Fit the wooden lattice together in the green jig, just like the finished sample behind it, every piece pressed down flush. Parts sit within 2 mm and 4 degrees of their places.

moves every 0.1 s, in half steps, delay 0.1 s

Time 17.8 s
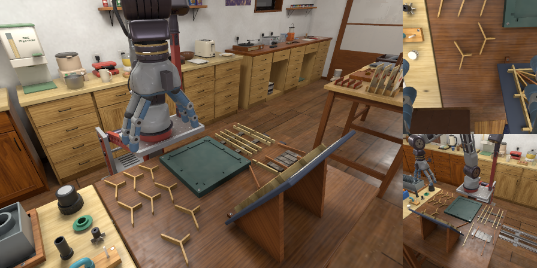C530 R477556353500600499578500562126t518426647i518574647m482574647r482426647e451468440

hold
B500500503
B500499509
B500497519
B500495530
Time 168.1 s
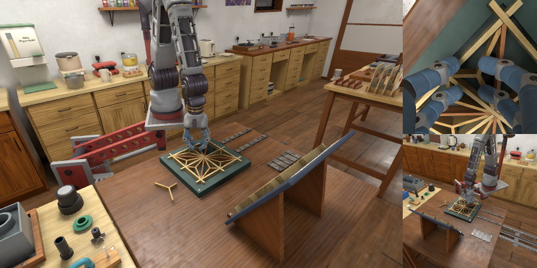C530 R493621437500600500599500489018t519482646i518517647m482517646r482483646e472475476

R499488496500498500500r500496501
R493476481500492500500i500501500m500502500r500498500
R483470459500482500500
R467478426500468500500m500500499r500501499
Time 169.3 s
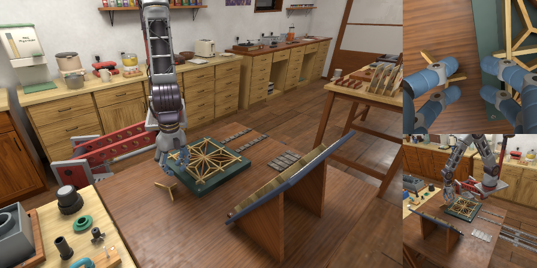C530 R473617393500600500584500555023t519481646i518519647m482519646r482481646e462485455

R483532461498482501500
R493520481498490501500
hold
hold
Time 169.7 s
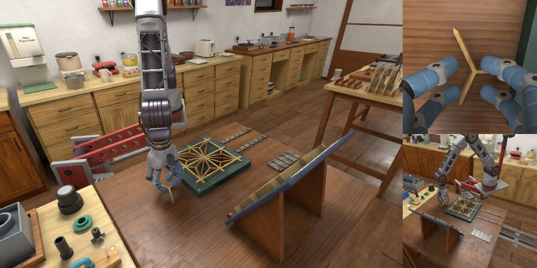C530 R468623383500600500574500567023t519481646i518519647m482519646r482481646e460492446

hold
R500516500t500503500i500496500m500497500r500503500
R500528500t500504500i500495500m500496500r500504500
R500526500t500504500i500495500m500496500r500504500
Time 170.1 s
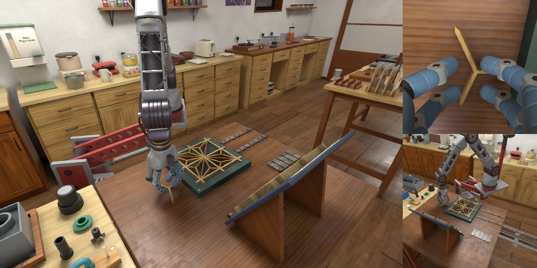C530 R468624382500600499574501567021t519481646i518519647m482519646r482482646e460492446

R501514502t500504500i500495500m500496500r500504500
Rt500504500i500495500m500496500r500504500
R500504500t500504500i500495500m500496500r500504500
Rt500504500i500495500m500496500r500504500
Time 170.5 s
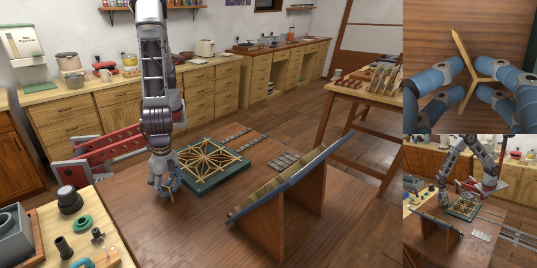C530 R468628383500600499574501567010t519487646i518512647m482514646r482487646e460494444

Rt500504500i500495500m500496500r500504500
Rt499500500i500499499m500496500r500504500
Ri500500499m500495500r500499500
R500496500t500504498i500492497m500495498r500505498
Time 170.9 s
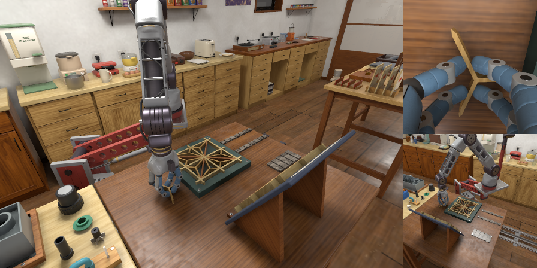C530 R468628383500600499574501567004t519489647i518510647m482510647r482490647e460494444

R500482500t500510496i500485494m500489494r500513494
R502462501500502500500t500515494i500480491m500483491r500521490
R512436513500508500500i500481491m500483491r500520490
R524424533502514499500
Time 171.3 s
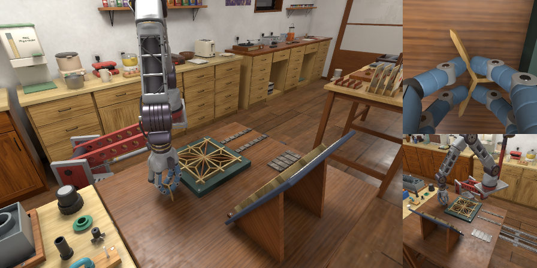C530 R468624383500600499575501567001t518491646i518508646m482508646r482491646e460492446

R541446559502526499500i500480490
R557480580501536498500
R567498594503542497500
R567500594503544497500
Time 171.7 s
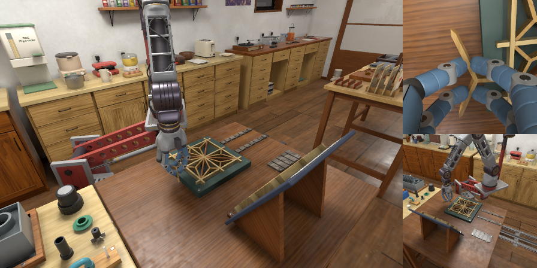C530 R477614394500600500585500553001t518491646i518508646m482508646r482491646e463483458

R567500594504542499500
R567500594504542499500
R567500594504542499500
R565500592503542497500
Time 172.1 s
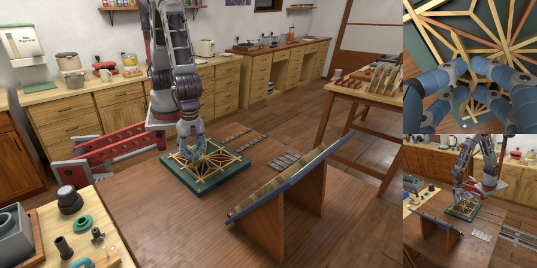C530 R491614414502600501597498524001t518491646i518508646m482508646r482491646e469478468

R558510584503538497500
R551522573504534499500
R537524550504524499500
R523518529501514498500
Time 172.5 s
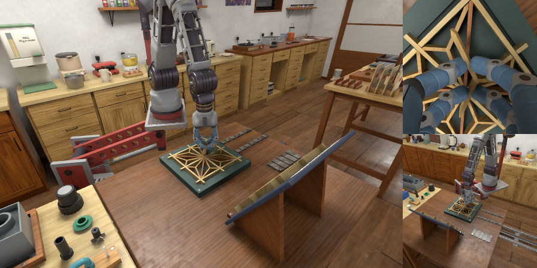C530 R503616431503600503600497496001t518491646i518508646m482508646r482491646e474476476

R510510514501506498500
R506504507502502499500t501513493i499481491m499483491r499518491
hold
hold
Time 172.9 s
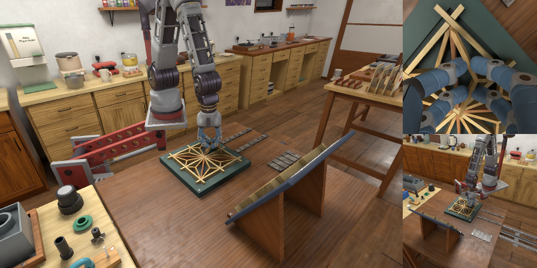C530 R507618436504600503599496490001t518491646i518508646m482508646r482491646e477476476

hold
R499504498
R499508498502502499500
R499510498
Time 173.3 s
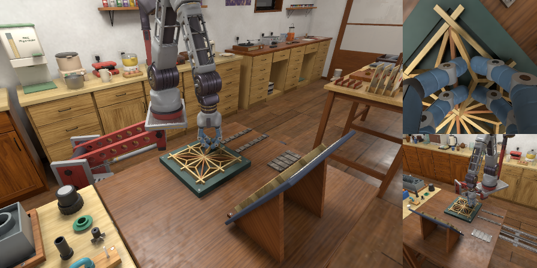C530 R507619436504600504599496490001t518491646i518508646m482508646r482491646e477477476

R499508498501502498500
R497506497501502496500
R495504495498502494500
R496504495496502495500
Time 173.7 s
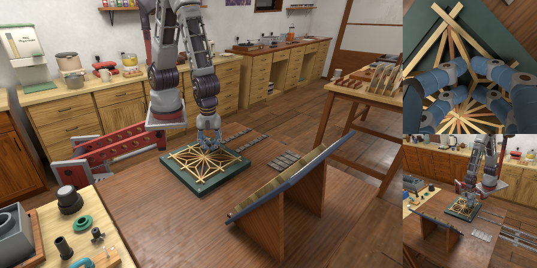C530 R506620435506600505599494488001t518491646i518508646m482508646r482491646e477477474

R499504498493502498500i499481491m499483492r499518491
R501502502494500500500i499481491m499483492r499518491
R501502502496498501500i499481491m499483492r499518491
R501502502500498506500i499481491m499483492r499518491
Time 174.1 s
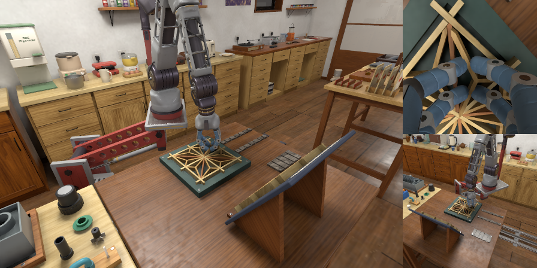C530 R506621435508600501599492488001t518491646i518508646m482508646r482491646e476477474

R502504501501498512500i499481491m499483492r499518491
R504504499501500512500i499481491m499483492r499518491
R504504499500500508500i499481491m499483491r499518491
Ri499481491m499483492r499518491
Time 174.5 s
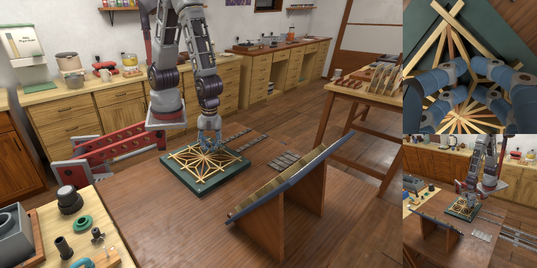C530 R506622435501600501599499488001t518491646i518508646m482508646r482491646e479478474

Ri498481491m499483492r499518491
Ri498481491m498483492r498518491
Ri498481491m498483492r498518491
Ri498481491m498483491r498519491
Ri498481491m498483491r498519491
Ri498481491m498483491r498518491
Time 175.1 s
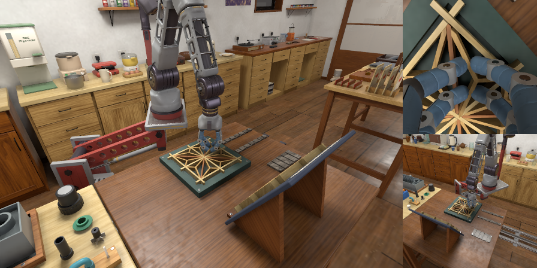C530 R506622435500600501599500488001t518491646i518508647m482508646r482491646e479478474

R500502500t501507497i499489496m499490496r499511496
R500504500t500501500i500499500m500499500r500501500
Rt500499500i500501500m500501500r500499500
R500502500
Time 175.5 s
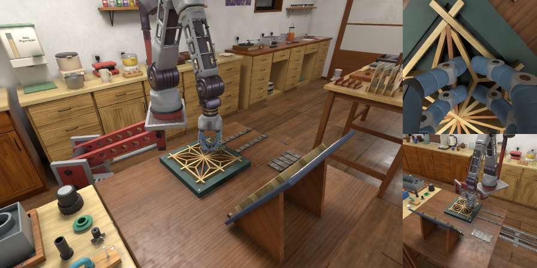C530 R506622435500600501599500488003t518490647i518509647m482509646r482491646e479478473

Rt500499499i500500499m500500499
Ri500500499m500501500r500498500
R500498500t500495500i500504500m500504500r500495500
R500494500t500492501i500509500m500507500r500491501
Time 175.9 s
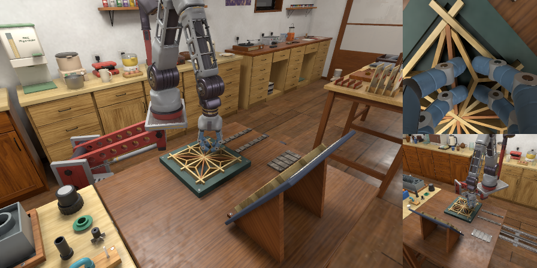C530 R506622435500600501599500488005t518489646i518510647m482511646r482490646e480478473

R498488501t500491501i500508500m500508500r500490501
R494484502498498501500t500492501i500506500m500509501r500491501
R486484502i500501500m500503501r500497501
R478490502t500502500m500499500r500501500
